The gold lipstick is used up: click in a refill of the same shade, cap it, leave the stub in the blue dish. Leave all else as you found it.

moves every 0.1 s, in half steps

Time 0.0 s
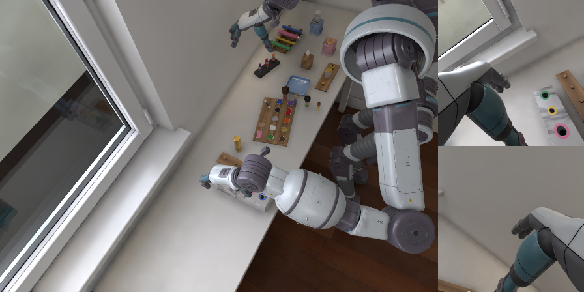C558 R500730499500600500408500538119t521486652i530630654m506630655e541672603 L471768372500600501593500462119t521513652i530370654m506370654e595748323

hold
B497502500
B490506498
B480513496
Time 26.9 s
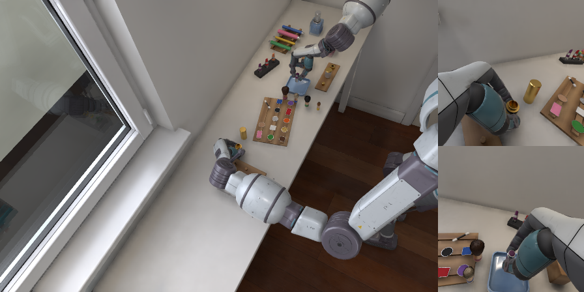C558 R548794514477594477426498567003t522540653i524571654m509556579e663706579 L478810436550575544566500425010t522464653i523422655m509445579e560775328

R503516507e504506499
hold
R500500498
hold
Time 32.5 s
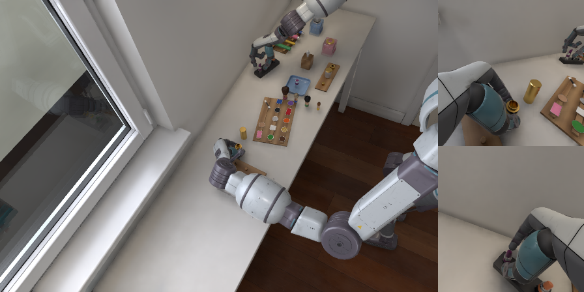C558 R508803542484594472413500550014t521534653i523582654m509554592e639700575 L477810436550575544566500425010t522464653i523422655m509445579e560775328

R496522491
R497512495t501505499i501495499m500500498
Rt500499500i500500501m500500501
Rt500501500i500498500m500500501
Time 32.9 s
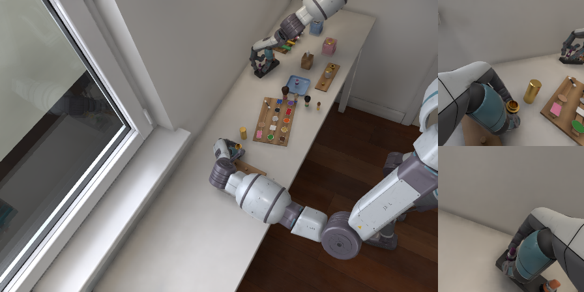C558 R508805541483594472413500550012t522535652i523581655m508554592e638702574 L477810436550575544566500425010t522464653i523422655m509445579e560775328

Rt500506499i500494499m500500497
Rt500501501i500498500m500500501
Rt499502501i500497501m500500501
Rt499501501i500498501
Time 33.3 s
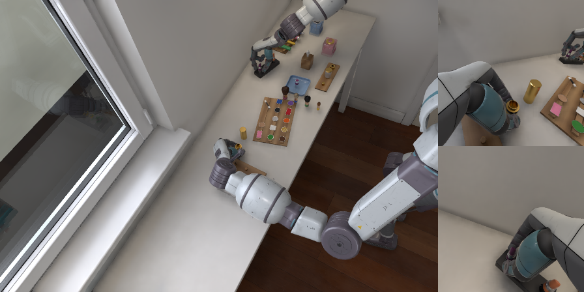C558 R508805541483594472413500550008t521537653i523578655m508554593e638702574 L477810436550575544566500425010t522464653i523422655m509445579e560775328

Rt500504500i501495500
Rt500505500i501494500
Rt500505500i500495500
Rt500503499i500496499
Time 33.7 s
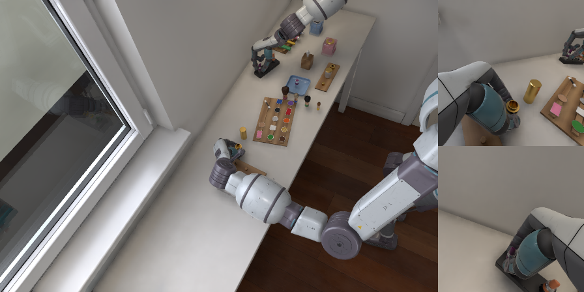C558 R508805541483594472413500550003t521540654i524574656m508554593e638702574 L477810436550575544566500425010t522464653i523422655m509445579e560775328

Rt501509497i501491496m500500497
Rt502515495i503485494m500499496
Rt502516495i503485494
Rt502516495i503485495m500500496
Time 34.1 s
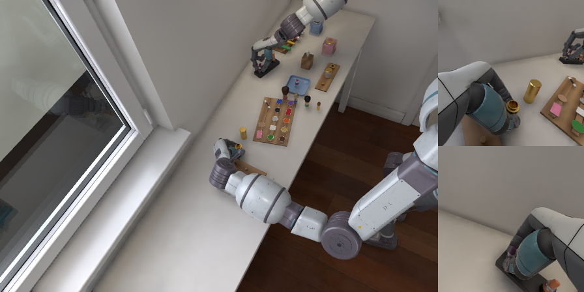C558 R508805541483594472413500550001t521542653i525572654m508554589e638702574 L477810436550575544566500425010t522464653i523422655m509445579e560775328

Ri502485495m500500496
Rm500500496
Rm500500496
R500498500
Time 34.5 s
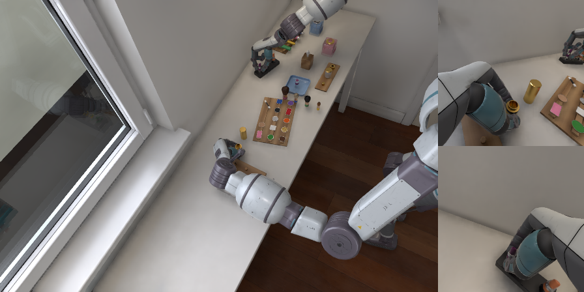C558 R508805541483594472413500550001t521542653i524573655m508554584e638702574 L477810436550575544566500425010t522464653i523422655m509445579e560775328

R500488500m500500496
R500476500
R497456493m500501497
R495440483500502500500e501468504
